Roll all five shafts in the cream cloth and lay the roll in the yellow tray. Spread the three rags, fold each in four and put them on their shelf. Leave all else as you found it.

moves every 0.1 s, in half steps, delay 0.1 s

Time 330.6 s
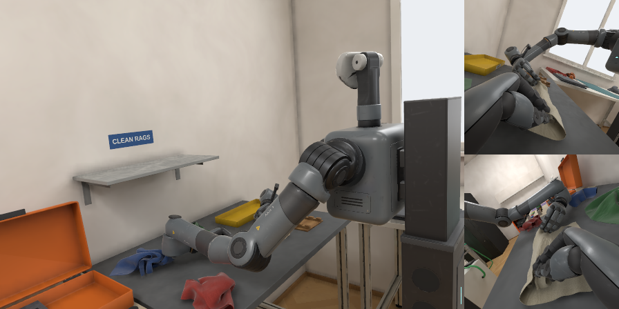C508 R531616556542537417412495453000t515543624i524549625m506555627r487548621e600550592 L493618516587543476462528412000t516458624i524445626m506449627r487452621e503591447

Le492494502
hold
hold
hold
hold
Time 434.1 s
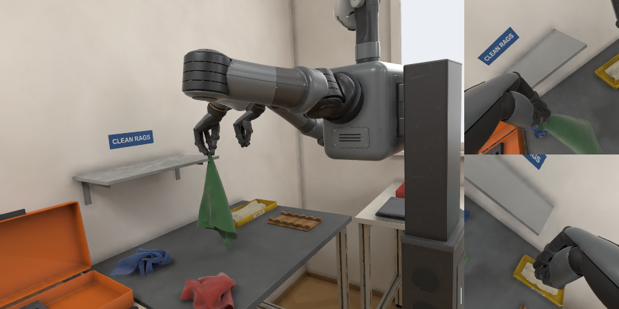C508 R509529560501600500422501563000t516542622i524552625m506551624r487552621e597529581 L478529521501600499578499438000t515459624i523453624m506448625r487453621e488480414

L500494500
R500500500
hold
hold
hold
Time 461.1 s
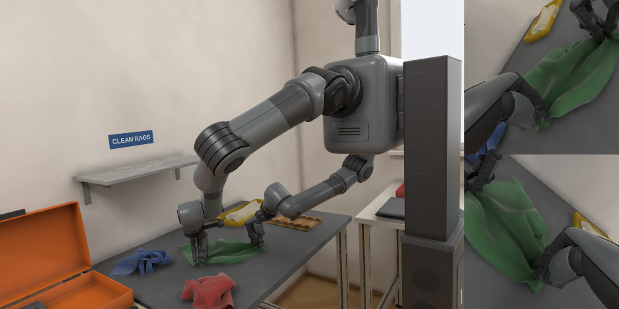C508 R510617526500600500435500576000t515538624i524549625m506550625r487548621e611561541 L464618505500600500508500400000t516459624i524447625m506449626r487453621e493519413

R499434516500496498500 L516434505498486500500
R499434524500494500500e503492526 L516432507498484500500
R499434528500492500500e503490530 L514434511500482500500
R497434530500492500500e501492528 L513434513500482498500
R497434532500492500500e499492526 L516434511500482498500
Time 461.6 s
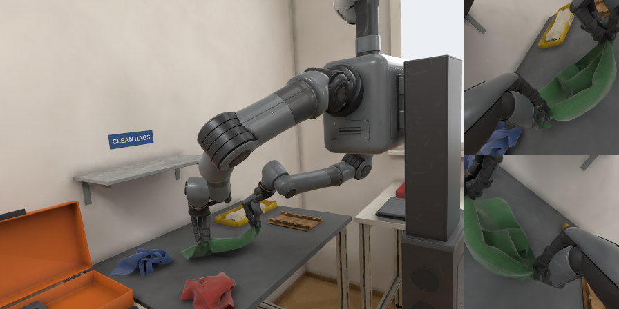C508 R510597533500600500430500572000t515538624i524549624m506550625r487548621e612559547 L469598507500600499524499403000t516459624i524447625m506449626r487453621e496514405

R499434530500494500500e499490524 L516432509500480500500
R501434528500494500500 L518434511500480500500
R499434530500492500500 L516434511500482500500
R499436532500492498500 L516434511500482500500
R499434530500492498500 L516434511498480500500
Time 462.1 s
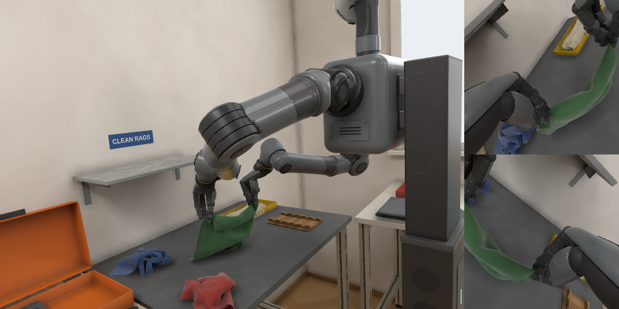C508 R510581540501600500426501567000t515538624i524549624m506550625r487548621e611556553 L473581510500600500540500408000t516459624i524447625m506449626r487453621e497509401

R499434530500494500500 L515434513500480500500t505467484
R499434530500494500500 L515432513500482500500
R499434530500492500500e485482525 L516432511498482500500
R499436530500492500500e485482527 L516434511500482500500
R499440528500494500500 L514440511500484500500
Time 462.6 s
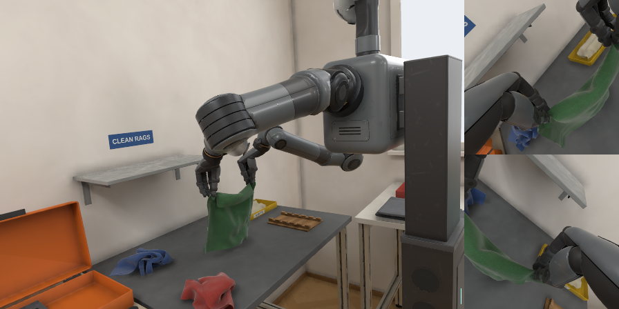C508 R510562549501600500421501562000t515538624i524549624m506550625r487548621e607552559 L477562513500600500556500417000t517458624i524446625m506449626r487453621e495505402

R499446524500494500500 L512448509498486500500
R499458518 L510458504500488500500
R499470514500498500500 L506472502500492500500
R500486506500498500500 L502486502
R500496502 L502496502
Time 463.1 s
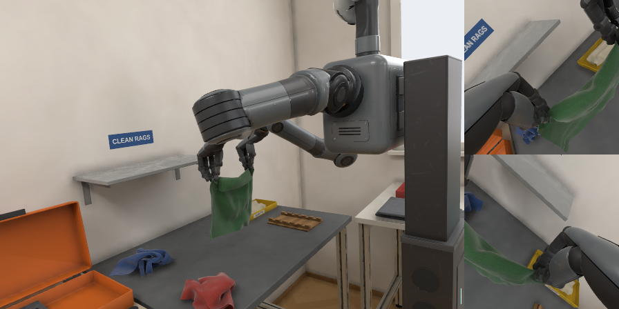C508 R510552553501600500419501559000t515538624i524549624m506550625r487548621e604550562 L479553514500600499564500423000t517458624i524446625m506449626r487453621e494503404

hold
hold
hold
hold
hold
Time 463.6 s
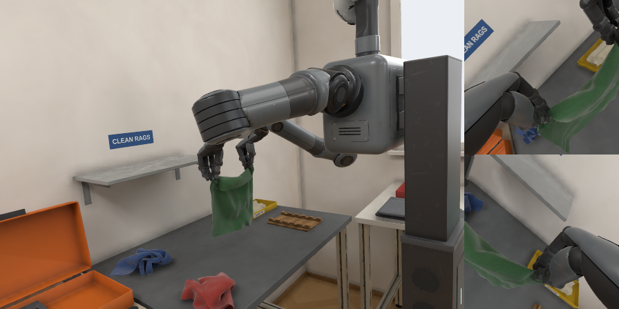C508 R510552553501600500419501559000t515538624i524549624m506550625r487548621e604550562 L479553514500600499563499423000t517458624i524446625m506449626r487453621e494503404

hold
L500500500500498500500
hold
hold
hold
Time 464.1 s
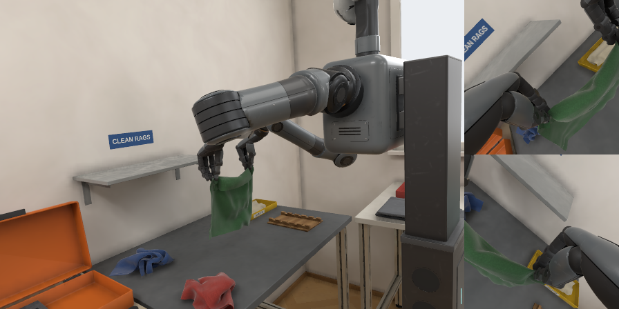C508 R510553553501600500419501559000t515538624i524549624m506550625r487548621e604550562 L479553514500600499564499423000t517458624i524446625m506449626r487453621e494503404

hold
hold
R500500500
hold
hold
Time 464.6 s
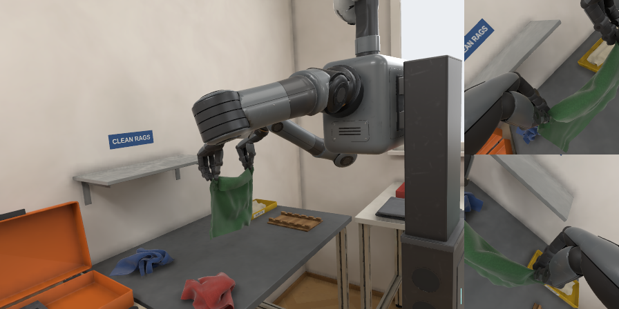C508 R509553553501600500419501559000t515538624i524549624m506550625r487548621e604550562 L479553514500600499564499423000t517458624i524446625m506449626r487453621e494503404

R498502508 L498502508
R495506520 L495506520
R493510534 L491508534500498500500
R490512546 L488512544500496500500
R488514554 L486514553500496500500
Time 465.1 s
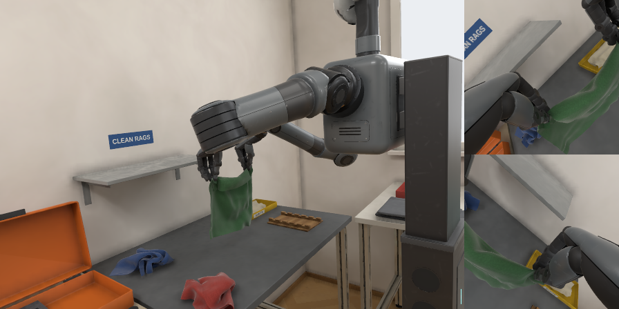C508 R507555561501600500419501559000t515538624i524549624m506550625r487548621e605549564 L477555522501600499565499424000t517458624i524446625m506449626r487453621e491510411

R488518558500502500500 L485516559502494500500
R494528552 L492526552
R504542536500502502500 L502540538500496502500
R518550511 L515548513e505526514
R529552487 L528552489502498500500e512518489
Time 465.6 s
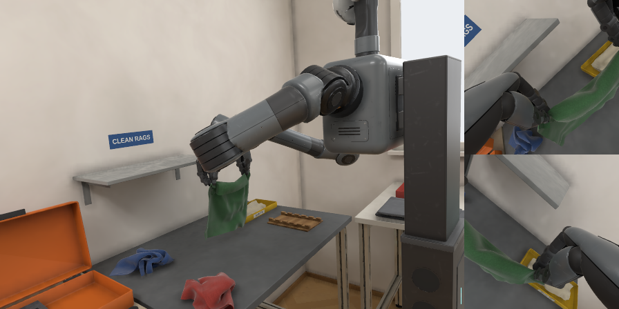C508 R508565570500600499420501560000t515538624i524549624m506550625r487548621e611550565 L477565532500600499568500427000t517458624i524446625m506449626r487453621e490520423

R535550471500500500500 L535550473
R537548468500500498500 L537548468500500498500
R539546468e542514490 L537546468498500498500
R539546470498500498500 L539544470498500498500
R539544470496500496500 L539544470498500498500
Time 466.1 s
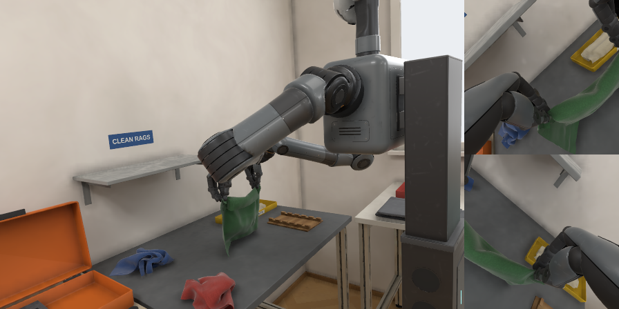C508 R517577563501600499420502560000t515538624i524549624m506550625r487548621e623555561 L487577524501600499568498427000t517458624i524446625m506449626r487453621e495525416

R539544468 L541544468496500498500
R539544468498500498500 L539542468
R541544466498498498500 L539542468498500498500
R541544468498498496500 L539542470498500496500
R539544468498500496500 L541544470
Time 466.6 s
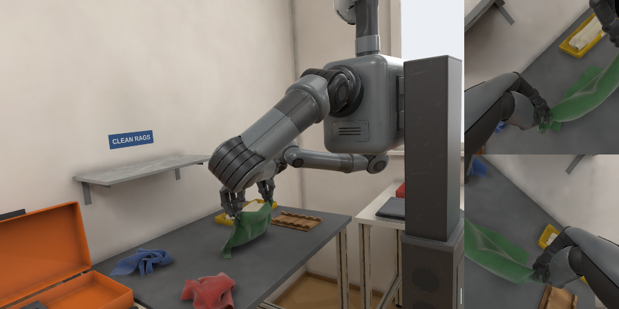C508 R529589554504600497420505560000t515538624i524549624m506550625r487548621e634558556 L498589515504600497568495427000t517458624i524446625m506449626r487453621e501528409

R539544470 L539544470498500498500e519508481
R541544468498500498500 L539544468496500498500
R539544468498500498500 L539544468
R539544468498500498500 L539544468498500498500
R539544468498500496500e535498487 L539542470498500498500
